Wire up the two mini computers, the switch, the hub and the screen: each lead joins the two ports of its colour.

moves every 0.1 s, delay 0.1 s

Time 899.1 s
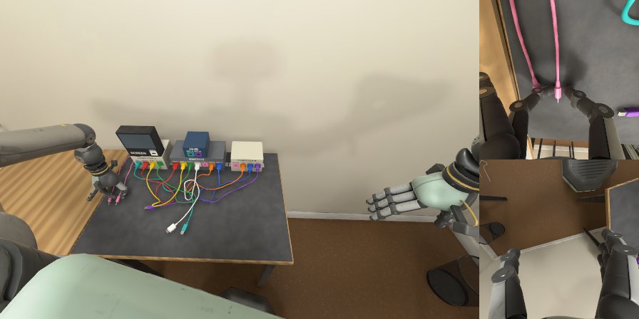C549 R604609298500600499403500525126t500425645i523574647m500574647r477574647e636517236 L371673349500599485600500502014t500517645i523397629m500485647r477398630e374559299

Lt500496500m500505500
L497505501m500505500
L497503501t500499501m500502500
L497501500500499501500t500496498i500501501m500508496
L499495499500495501500t500490496i500504504m500516492r500504503
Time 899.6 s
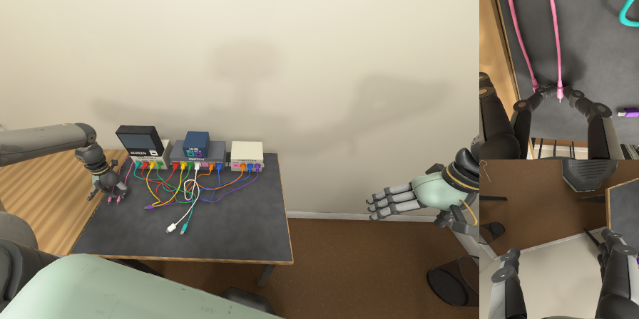C549 R604609299500600499403500525126t500425645i523574647m500574647r477574647e636517236 L371673349500599485600500501009t500515645i523397629m500489647r477398630e375559300

L501488497500491500500t500485493i500508506m500522488r500507506
L504480494500487500500t500488495i500507506m500518492
L505476492500485500500t500492497i500506505m500511496r500506505
L503484493500490500500t500494498i500507505m500509497r500507505
L502494497500496500500r500506505
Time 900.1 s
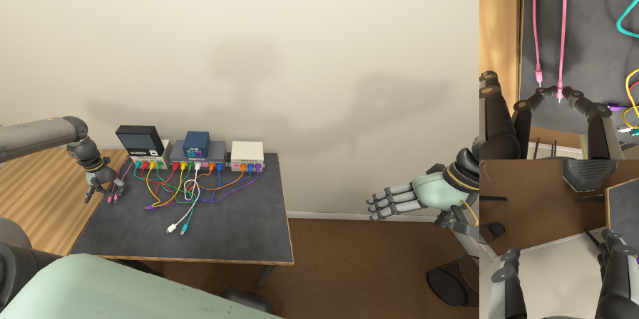C549 R605609298500600499403500525126t500425645i523574647m500574647r477574647e637517235 L372665347503599485598501521006t500514644i523405636m500490646r477405636e372557294

Lm500510496
Li500505503r500503502
Li500506503
hold
L502497491500498500500i500505502
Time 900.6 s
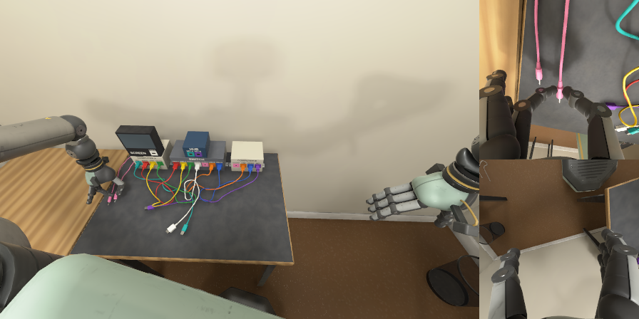C549 R605609298500600499403500525126t500425645i523574647m500574647r477574647e637517235 L373665347503599485597501523007t500514644i523415642m500490646r477413642e371557293

L507494478500495500500i500505502
L511492463500489500500i500505502
L514489452500480500500
L521487449500473500500
L532487458500469499500t500493497i500501501m500512495
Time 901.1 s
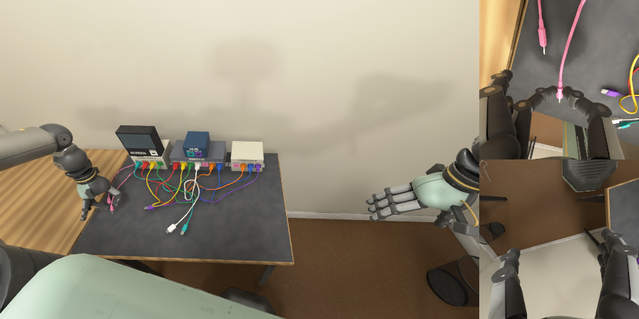C549 R605609298500600499403500525126t500425645i523574647m500574647r477574647e637517235 L378661330505599486589502545007t500514644i523421644m500490646r477414642e364558278

L543488472499466499500t500491496m500514493
L552488486498463499500t500489496m500517492
L557488495498461500500t500488495m500519491
L558489496498459500500t500486494m500521489
L557490500499457499500t500485493m500523487
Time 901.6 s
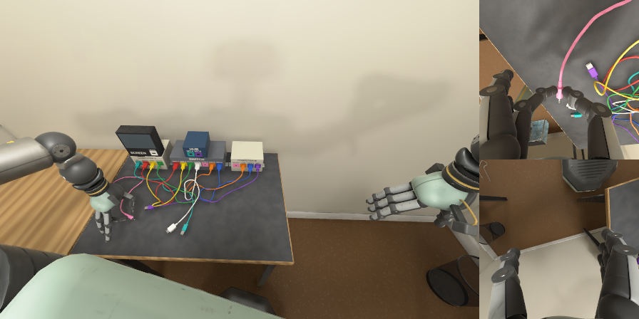C549 R605609299500600499403500525126t500425645i523574647m500574647r477574647e636517235 L403655320512599491541503591006t500514644i523422645m500490646r477414642e360559266

L555491507499457499500m500523488
L551493517499457499500
L548496528499456499500
L546498534499456499500
Re500501501 L545498535499458499500e527491552
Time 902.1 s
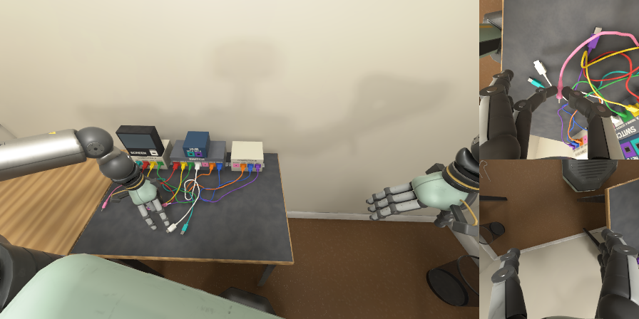C549 R605609299500600499403500525126t500425645i523574647m500574647r477574647e636517235 L432652329516599503462504592005t500513644i523422645m500491646r477414642e365557281

L545497535500460499500e532491553
L544496535500462499500e538493551
L540499537500463499500e540496547
L531502543500466499500e541498541
L522506549500469499500
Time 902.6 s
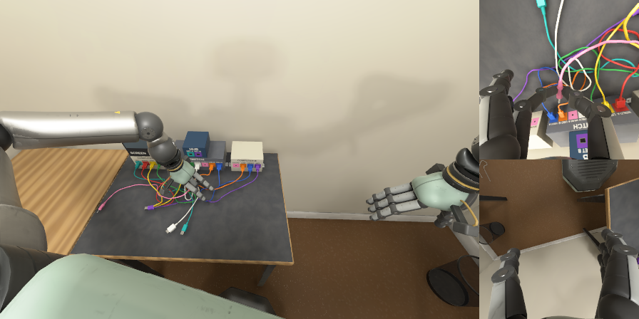C549 R604609298500600499403500525126t500425645i523574647m500574647r477574647e636517235 L455651350512599512410505544005t500513644i523422645m500491646r477414642e383553309

L514510553501472499500
L507515546501480499500
L502520533501490500500
L499520519
L498515509
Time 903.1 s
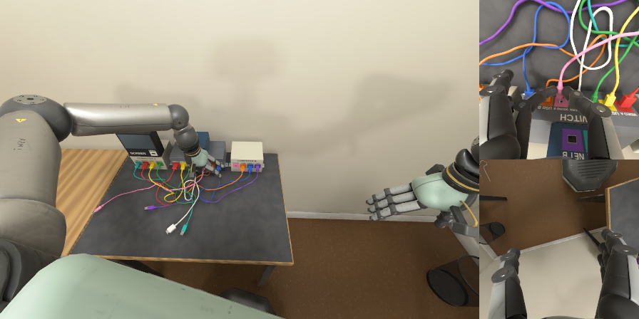C549 R604610298500600499403500525126t500425645i523574647m500574647r477574647e636517234 L461660373507599515400506508005t500513644i523422645m500491646r477414642e400557322

L498508502t500488495i500501500m500519491
Lt500493497m500512495
Lt500494498m500510496
hold
hold
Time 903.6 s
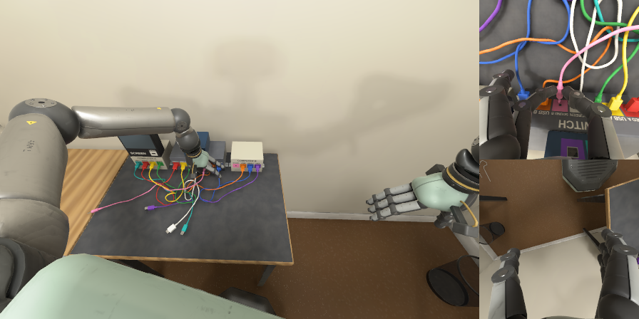C549 R604610298500600499403500525126t500425645i523574647m500574647r477574647e636517235 L461664375507598516401506508006t500514644i523423645m500490646r477414642e402559324

hold
hold
L499500499
hold
hold
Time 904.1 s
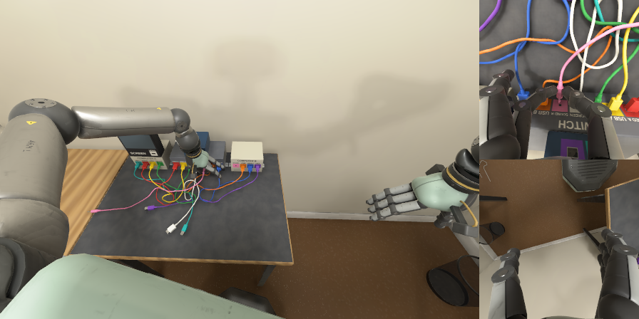C549 R604610298500600499403500525126t500425645i523574647m500574647r477574647e636517235 L461664375507598516401506508006t500514644i523423645m500490646r477414642e402559324

hold
hold
hold
hold
L499499501500499500500
L499498503500498500500
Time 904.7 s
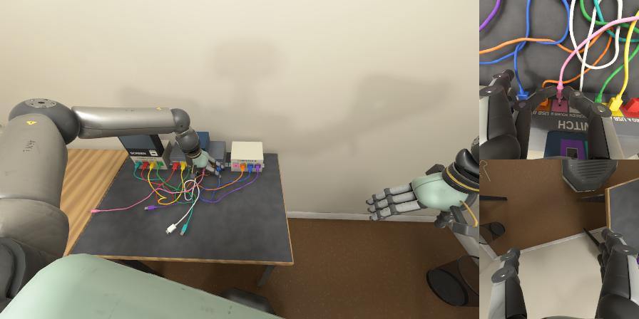C549 R604610298500600499403500525126t500425645i523574647m500574647r477574647e636517235 L461664375507598516401506508006t500514644i523423645m500490646r477414642e402559324

L500498504e505498503
L500499505e507496504
L500499506e506498503
L500499506
L499500503
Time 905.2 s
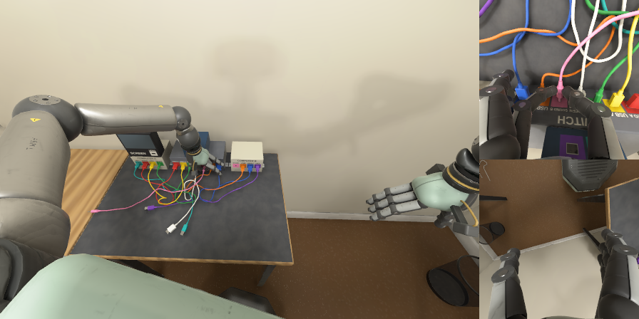C549 R604609298500600499403500525126t500425645i523574647m500574647r477574647e636517235 L461664378507599516400506507006t500514644i523423645m500490646r477414642e404558325

Lt500492497i500499500m500511495
Lt500491496m500515493
L500499501t500489496m500518492
Lt500487494m500521489
L500500501503499499500t500485494m500523488
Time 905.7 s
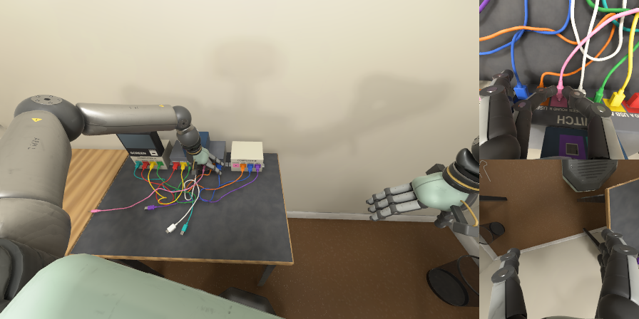C549 R604609298500600499403500525126t500425645i523574647m500574647r477574647e636517235 L461664379507599516400506507006t500514644i523422645m500490646r477414642e404558325

L500500502505498499500t500485493m500524487
L500500503
L500500503t500485493
L500500501
L500499499
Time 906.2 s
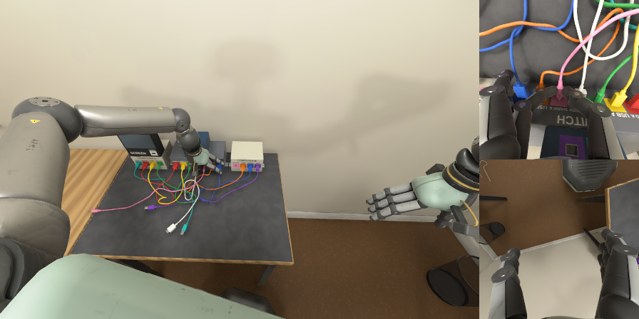C549 R604609298500600499403500525126t500425645i523574647m500574647r477574647e636517235 L461664379507598520400506505005t500513644i523422645m500491646r477414642e403559325

L500499498
hold
Lt500490496i500501500m500517492
hold
Lt500492497m500513494
Lt500497499i500499500m500505498r500499500
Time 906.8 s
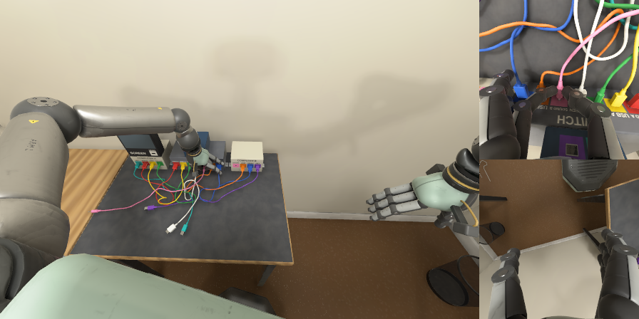C549 R604609298500600499403500525126t500425645i523574647m500574647r477574647e636517235 L461664379507598520400506505006t500513644i523423645m500490646r477414642e403559324

Lt500500499m500499500
Lt500501500
hold
Lt500501500m500500499r500501501
Lt500503500i500499499m500497500r500501501
Lt500504500m500496500r500499500
